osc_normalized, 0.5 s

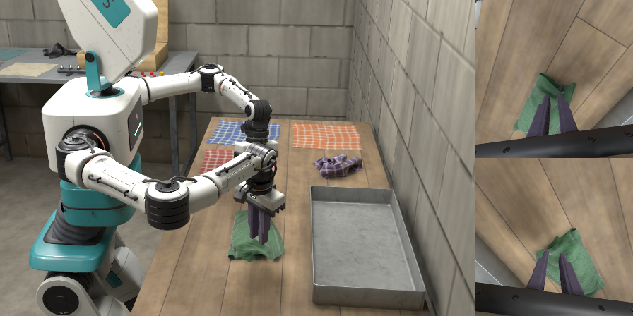R 478 -157 74, 1 21 -98, -73 67 13, 23. L 471 58 78, -3 -21 -98, 84 52 -14, 16. Base. Camera 432 -1441 876, -1 91 -41, 100 1 0

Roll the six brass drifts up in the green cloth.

[0.007, -0.016, -0.028, -0.149, -0.043, 0.487, 0.65, 0.011, 0.019, -0.025, 0.140, -0.077, -0.488, 0.75, 0.000, 0.000, 0.000]
